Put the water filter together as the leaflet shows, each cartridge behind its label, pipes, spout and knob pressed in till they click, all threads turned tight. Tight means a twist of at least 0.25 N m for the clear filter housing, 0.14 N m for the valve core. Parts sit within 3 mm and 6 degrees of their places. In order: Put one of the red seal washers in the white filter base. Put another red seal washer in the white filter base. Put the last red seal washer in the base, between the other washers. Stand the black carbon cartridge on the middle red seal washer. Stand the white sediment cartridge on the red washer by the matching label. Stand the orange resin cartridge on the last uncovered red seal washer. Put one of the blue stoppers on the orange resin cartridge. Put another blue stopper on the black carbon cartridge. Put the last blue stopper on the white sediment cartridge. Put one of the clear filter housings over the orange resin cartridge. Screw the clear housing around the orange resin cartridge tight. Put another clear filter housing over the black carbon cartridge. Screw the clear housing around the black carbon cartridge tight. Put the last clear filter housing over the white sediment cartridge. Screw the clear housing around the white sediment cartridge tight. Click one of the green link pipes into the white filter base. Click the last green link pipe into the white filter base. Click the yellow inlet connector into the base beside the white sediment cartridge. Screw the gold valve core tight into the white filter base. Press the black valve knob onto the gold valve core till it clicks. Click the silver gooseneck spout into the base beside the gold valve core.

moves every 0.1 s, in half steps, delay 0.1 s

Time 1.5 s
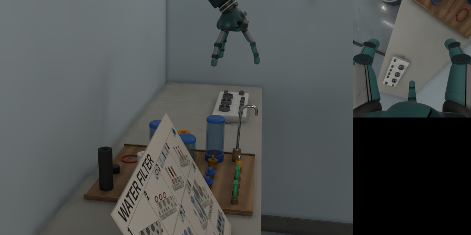C517 R543561614500600500403500524148t500416653i573542653m427542653e568483572

hold
Rt500506500i495497500m505497500
R500498500t500512500i490494500m510494500
Rt500511500i490494500m510494500
Rt500509500i491495500m509495500
Rt500506500i491495500m509495500
Rt500505500i491495500m509495500
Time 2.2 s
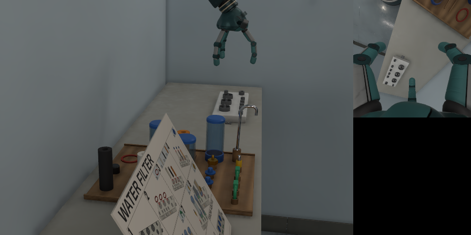C517 R543561614500600500403500524123t500430653i560535653m440535653e568483572

Rt500505500i491495500m509495500
Rt500507500i491495500m509495500
Rt500508500i491495500m509495500
Rt500508500i490494500m510494500
Rt500508500i490494500m510494500
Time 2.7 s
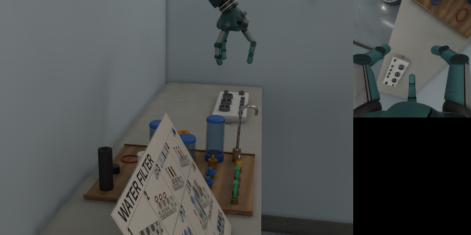C517 R543561614500600500403500524094t500440653i546527653m454527653e568483572

Rt500508500i490494500m510494500
Rt500508500i495497500m505497500
Rt500509500i496498500m504498500
Ri499499500m501499500
Rt500511498i484491496m516491496
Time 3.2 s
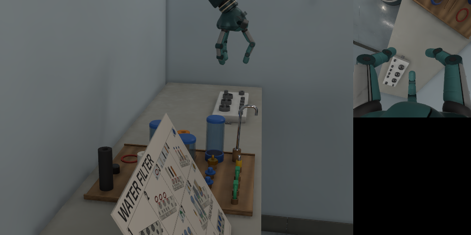C517 R543561614500600500403500524070t500453653i536521653m464521653e568483572

Rt500503500i499499500m501499500
Rt500507499i494497499m506497499
Rt500500501i507504501m493504501
hold
hold
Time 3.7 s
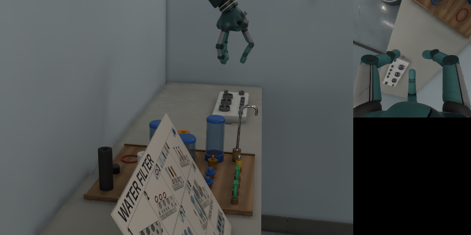C517 R543561614500600500403500524058t500461652i531518652m469518652e568483572

hold
hold
R497500500
R483502496504502502500
R463508489511502504500
R436510483518504506500
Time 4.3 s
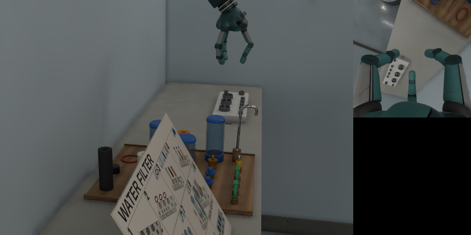C517 R542561614500600501403500525064t500460653i535520652m465520652e568484572

R413512470523508509500
R392514457529510513500
R375512443532512517500
R364510423532514523500
R360508403531518529500e455540410
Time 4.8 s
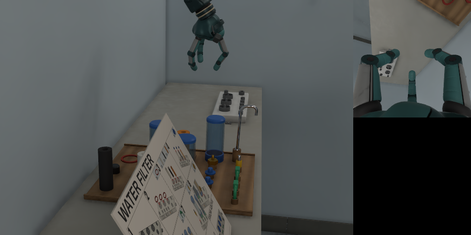C517 R517564606491597524406484530064t500460653i535520652m465520652e557490559

R365506380528522531500e461546400
R375502364525522534500e469548396
R388500349519524536500e478544391
R408500338513524538500e486548395
R428500334506524536500e496546397
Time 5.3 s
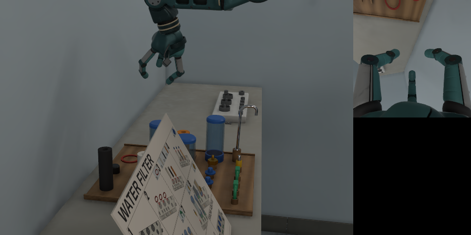C517 R482565573473582550422451539064t500460653i535520652m465520652e547500532

R448502336501524533500
R466502346497522531500
R481502360495520525500
R493504381494516521500
R499502405493512516500
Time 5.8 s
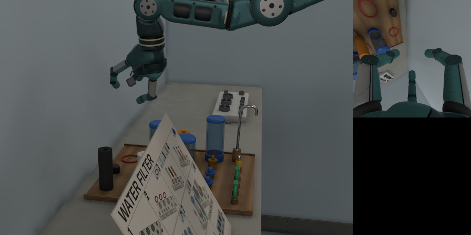C517 R469565531463572559449431552064t500460653i535520652m465520652e548510508

R504504432493510511500
R501502460495506507500
R501502486
hold
hold
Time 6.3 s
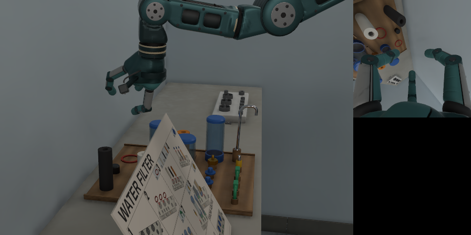C517 R469565515461571559460429558064t500460653i535520652m465520652e551514500

hold
R512502495497500500500
R527508488493502501500
R547518482485506504500
R566524477479508507500
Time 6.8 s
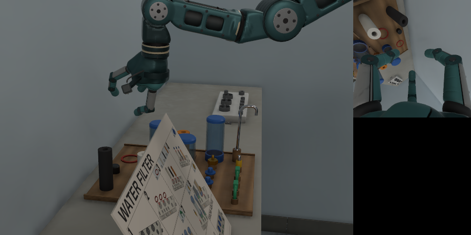C517 R472566514461572557460431560064t500460653i535520652m465520652e553518500

R588532472475510508500
R601536466472512507500
R610536454471514506500
R607532441471516503500
R598524424472516500500
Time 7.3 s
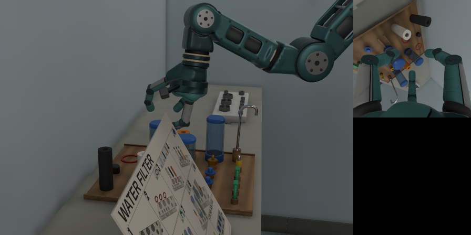C517 R496575505461581543471445578064t500460653i535520652m465520652e574542502

R588516412473516496500
R579508401475514492500
R571502395478514489500
R566496391481514490500
R563494388481512490500
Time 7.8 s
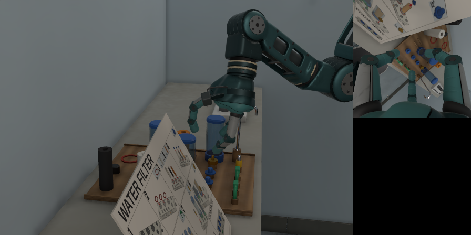C517 R519579481469591528481466592064t500460653i535520652m465520652e590550498

R562492389483512488500
R560490388484512487500
R559490386485512489500
R559492386485512489500
R560492388487512487500
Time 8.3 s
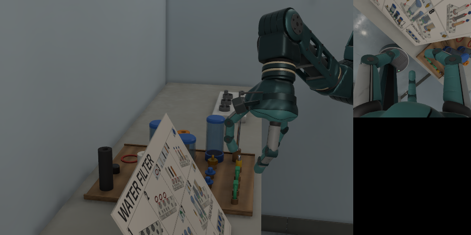C517 R536577450481597517490481598064t500460653i535520652m465520652e594550489

R560490388488512489500
R562492389488512492500
R560492388488512492500
R560492388490512490500
R560492391490512490500
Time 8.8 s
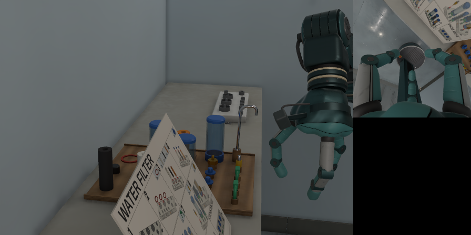C517 R553575420492599509500491600064t500460653i535520652m465520652e596547476

R555492400491510492500
R548492411492510494500
R538494430493508495500
R527496451495506497500
R517498473
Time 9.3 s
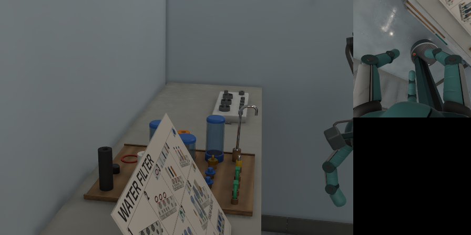C517 R567573394499600502509498600064t500460653i535520652m465520652e599541463

R508500488499500498500
R502498496
hold
hold
hold
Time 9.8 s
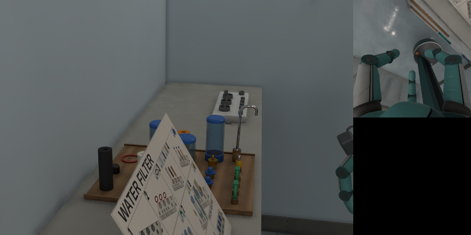C517 R569573390500600501510499599064t500460653i535520652m465520652e600539461

B497500497
B490500487
B479501472
R503500500 B468501457
R506498500 B458502446
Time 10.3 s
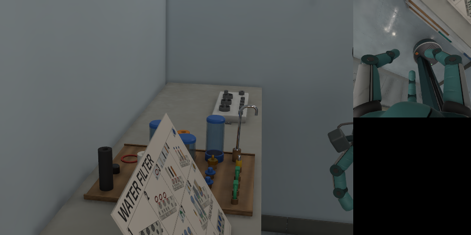C517 R568573393501600501516499599064t500460653i535520652m465520652e602539462

B451503437
B446503429
R500500500500502500500 B444504427
B444504426
B446504430
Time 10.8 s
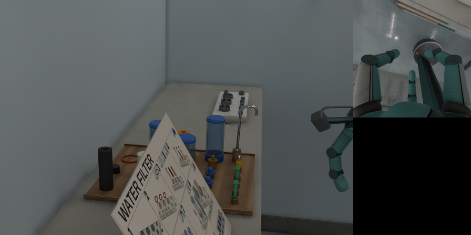C517 R569572406501600501540499591064t500460653i535520652m465520652e618539464

B450503437
B457502445
B466502456
R496502498 B476501468
B487501484
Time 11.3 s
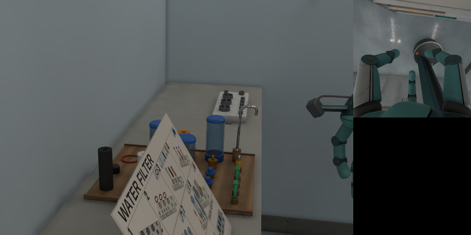C517 R572572416501600501559499581064t500460653i535520652m465520652e633539463

R496502500500498500500 B498501494
B509501494
B519500486
B529500476
R495500509 B538499469
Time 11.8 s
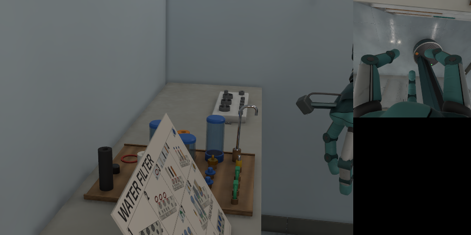C517 R568573421500600501561499579064t500460653i535520652m465520652e632539465

B546499464
B552498459
B558498455
B564497452
B568497450
